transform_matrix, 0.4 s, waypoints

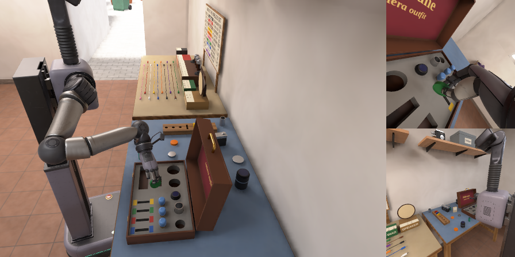R 284 -470 111, 5 -13 -99, 1 -99 13, 3, tips 13 31 104, 20 46 106, 5 47 105, -9 36 47. Base. Camera 153 -1141 803, 32 77 -56, 93 -36 4
matrix: 0.999 0.007 0.049 0.284 0.013 -0.992 -0.129 -0.470 0.048 0.129 -0.990 0.111; gripper: 0.003; thumb: 0.013 0.031 0.104; index: 0.020 0.046 0.106; middle: 0.005 0.047 0.105; ring: -0.009 0.036 0.047
base: 0.000 0.000 0.000

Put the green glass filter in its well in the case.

matrix: 0.974 -0.227 -0.023 0.219 -0.226 -0.951 -0.209 -0.532 0.026 0.209 -0.978 0.094; gripper: 0.000; thumb: 0.014 0.043 0.100; index: 0.018 0.038 0.103; middle: 0.005 0.042 0.102
